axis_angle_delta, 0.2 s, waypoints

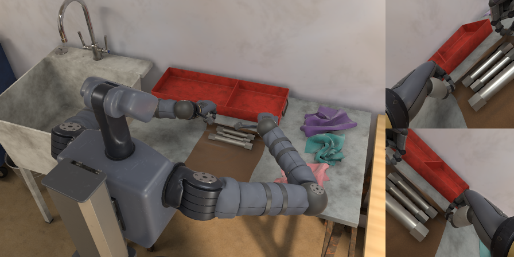R 629 -186 38, 24 9 -97, 91 33 26, 0, tips 15 40 123, 17 54 124, 7 45 63, -10 43 56, -22 42 51. L 604 23 38, 26 -3 -97, -96 14 -26, 0, tips 16 -39 123, 17 -53 124, 7 -45 63, -10 -43 56, -22 -41 51. Base. Camera -472 -558 1141, 62 39 -68, 48 -87 -6

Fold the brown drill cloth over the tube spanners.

right position: -1.1 -0.1 0.4; rotation: 0.34 -0.94 0.00 4.3; thumb: 0.4 2.9 -1.4; index: 0.5 -2.7 -1.5; middle: 0.0 0.0 0.0; ring: 0.0 0.0 0.0; little: 0.0 0.0 0.0
left position: -1.1 -0.1 0.4; rotation: -0.17 -0.99 0.00 4.1; thumb: 0.3 -2.9 -1.4; index: 0.5 2.7 -1.5; middle: 0.0 0.1 0.1; ring: 0.0 0.0 0.0; little: 0.1 0.1 0.1
base: 0.0 0.0 0.0
